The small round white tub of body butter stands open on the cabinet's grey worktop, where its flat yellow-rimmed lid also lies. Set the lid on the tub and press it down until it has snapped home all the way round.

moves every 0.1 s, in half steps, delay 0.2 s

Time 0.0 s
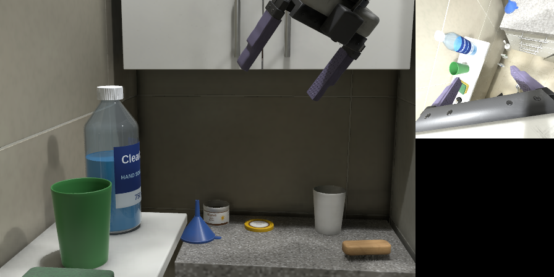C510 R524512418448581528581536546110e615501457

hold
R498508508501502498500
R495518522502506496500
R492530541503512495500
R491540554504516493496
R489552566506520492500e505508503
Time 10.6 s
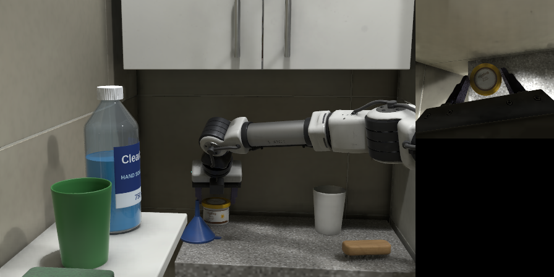C510 R504594550499579561600500501070e580536465

hold
R500498500
R500488496
R499474488500500500503
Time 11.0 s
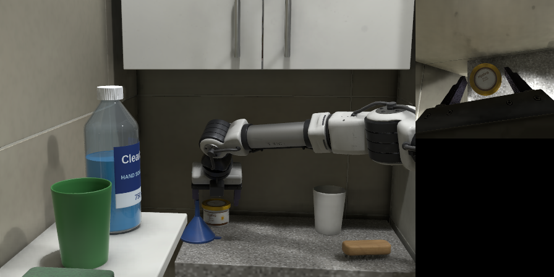C510 R504595550499579561600500501084e580537465

R497464480500502500500
R491460469501502498510
R483462453503506499500
R476466441503508499507
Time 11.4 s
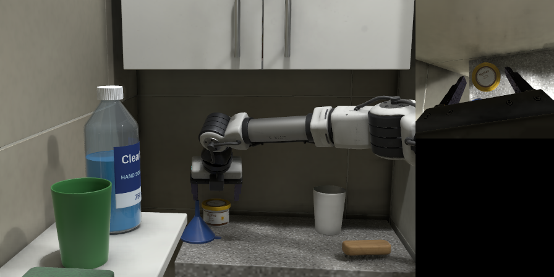C510 R504591548499579561600500501087e581534465

R476472443503508499500
R479478449501508498503
R484484460500506500500
R488488471500504500500
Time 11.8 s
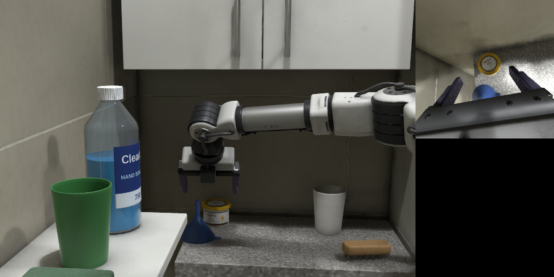C510 R500583537503578563600500496104e582528465

R494494486
R496498494500502500500
hold
R500500500
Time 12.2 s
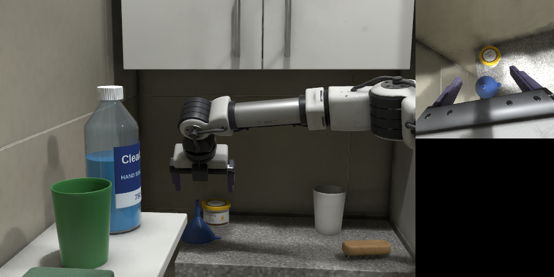C510 R498580531505577563600500493107e580526464

hold
hold
hold
hold
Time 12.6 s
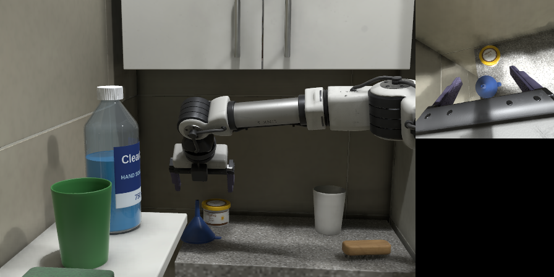C510 R498580530505577563600500492107e580526464

hold
hold
hold
hold
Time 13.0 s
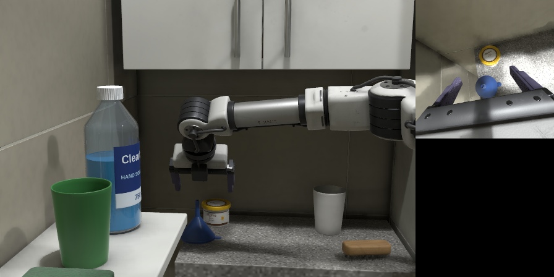C510 R498580530505577563600500492107e580526464

done
